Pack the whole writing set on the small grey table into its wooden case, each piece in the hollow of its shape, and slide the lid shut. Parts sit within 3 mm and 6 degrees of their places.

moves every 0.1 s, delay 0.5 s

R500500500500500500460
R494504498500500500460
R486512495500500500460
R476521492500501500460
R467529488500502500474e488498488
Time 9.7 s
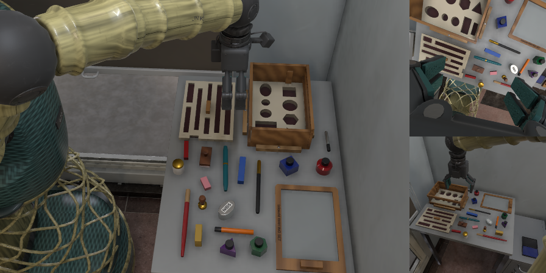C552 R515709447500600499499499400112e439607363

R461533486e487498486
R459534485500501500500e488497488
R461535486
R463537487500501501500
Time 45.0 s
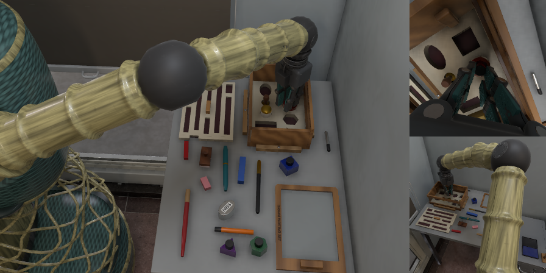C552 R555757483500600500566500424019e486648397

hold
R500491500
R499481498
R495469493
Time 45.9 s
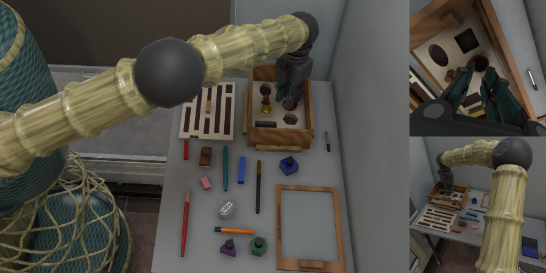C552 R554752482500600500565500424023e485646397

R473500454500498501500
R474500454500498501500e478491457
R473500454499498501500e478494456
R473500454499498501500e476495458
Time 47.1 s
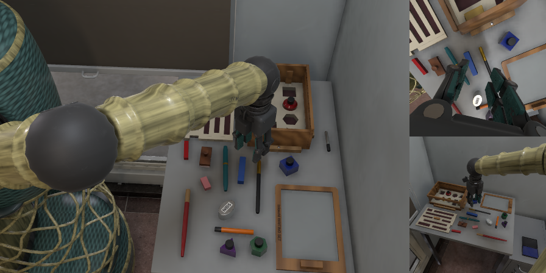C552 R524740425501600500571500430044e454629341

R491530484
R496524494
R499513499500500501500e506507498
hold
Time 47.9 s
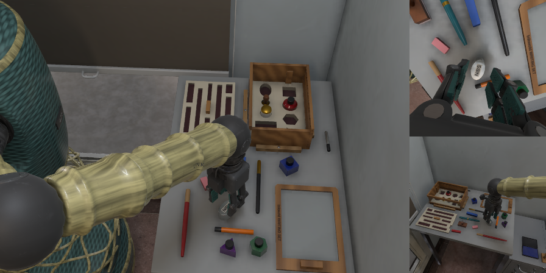C552 R511754401500600499574500432044e443635322

R500505500
R500514501
R500518502
R500517501
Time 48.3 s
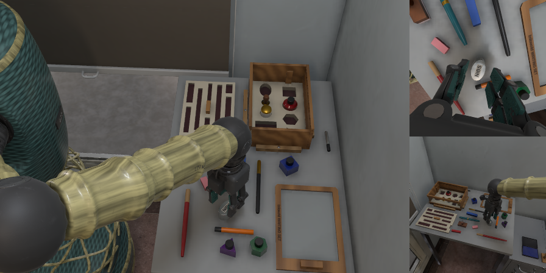C552 R511754401499600500574500432044e443636322

R500511500
hold
hold
R500500501500499499460
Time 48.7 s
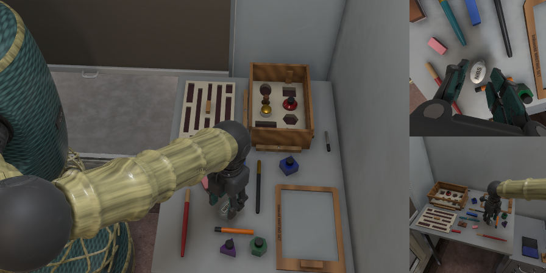C552 R511758401499600500574500432044e445637322

R500500501500499500460
R500500500500500500460
R500500500500500500469e500502498
Re501502498
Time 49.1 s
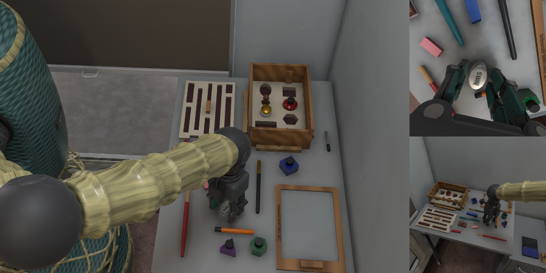C552 R511762401499600500574500432044e447638324

hold
hold
hold
hold
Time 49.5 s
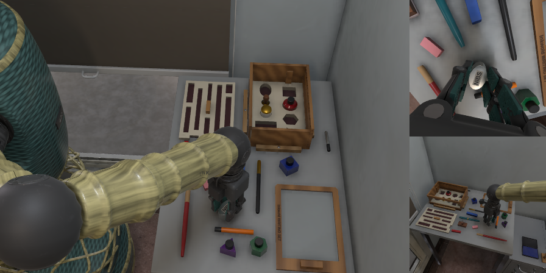C552 R511762401500600500574500433030e447638324

hold
R500491500
R500480500
R499465501e484490496
R500455503e482489497
R504454513499498500500e489487505
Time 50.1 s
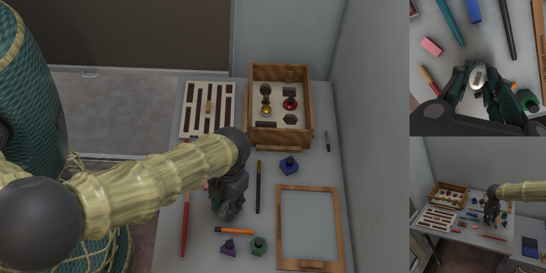C552 R511762401500600500574500433030e448638323

R509460525500495500500
R514474538500493501500
R516489547500491501500e528493534
R517498551500490500500e533497537
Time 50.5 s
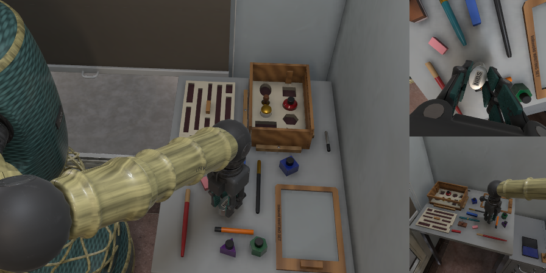C552 R511751402500600500574500433030e441634321

R517500551500490499500e532500537
R517500551501490499500e530502537
R517500551501490500500e529504537
R517501551501490500500e528505538
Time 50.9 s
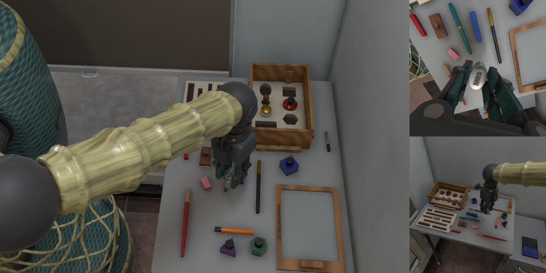C552 R514737412499600499578500438030e443630328

R517501551501490499500e527507539
R517501551500490499500e525508539
R517500550500490499500e524510540
R518501551501490500500
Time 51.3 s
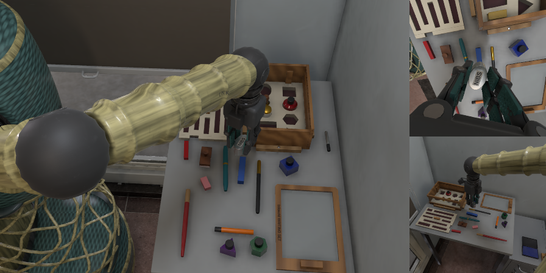C552 R521736434499600499587500451030e457629345

R518500550501490500500
R517500550501490499500e520513541
R517501551501490499500e519515541
R516507548500491499500e518518541
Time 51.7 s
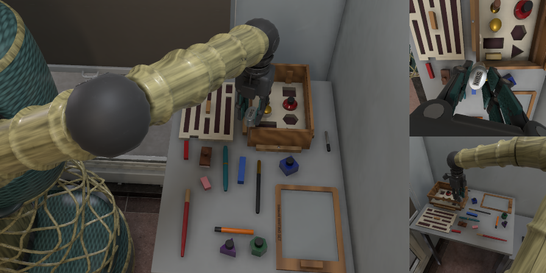C552 R528736457499600499593500464030e468632363

R515515544500492499500
R511528532500494499500
R507536519501496499500
R503535508e511518508
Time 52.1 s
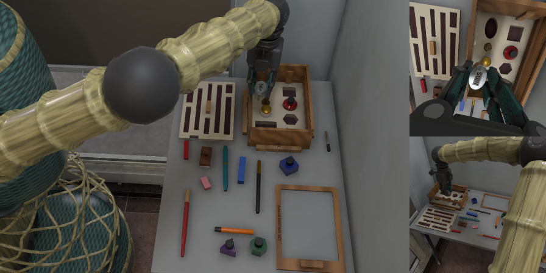C552 R535736479499600499598501479030e477637382

R501527500e508514501
R500514499
hold
hold
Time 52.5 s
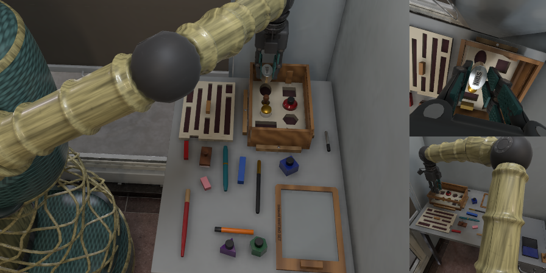C552 R541743498499600498600501491030e484645399

hold
R500504500
R499507500
R499508500
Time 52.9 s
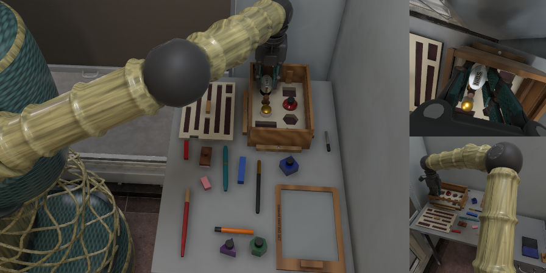C552 R541755500500600500600500493030e488651402

R500508500
R500509500
R500510500
R500506500
